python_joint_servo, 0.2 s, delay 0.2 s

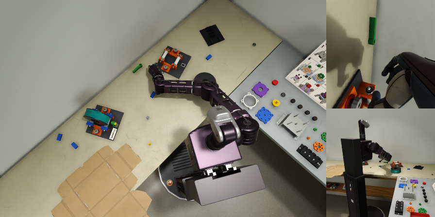R joints 58 -3 -85 68 -6 -72 25, 605 95 67, 58 -55 -61, 72 69 6, 20, tips 13 17 91, 14 62 91, 5 37 62, -8 34 56, -18 33 50. Torso joints 691. Base. Camera -24 211 1305, 29 -6 -96, -25 -97 -1
arm.servo_j([1.012, -0.051, -1.480, 1.190, -0.106, -1.255, 0.430])
arm.gripper.move(0.020)
arm.move_thumb(0.013, 0.017, 0.091)
arm.move_index(0.014, 0.062, 0.091)
arm.move_middle(0.005, 0.037, 0.062)
arm.move_ring(-0.008, 0.034, 0.056)
arm.move_little(-0.018, 0.033, 0.050)
torso.move(0.691)
base.move(0.000, 0.000, 0.000)

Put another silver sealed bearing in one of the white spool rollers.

arm.servo_j([1.005, 0.004, -1.429, 1.421, 0.125, -1.338, 0.522])
arm.move_thumb(0.014, 0.016, 0.090)
arm.move_index(0.014, 0.063, 0.091)
arm.move_little(-0.018, 0.033, 0.051)
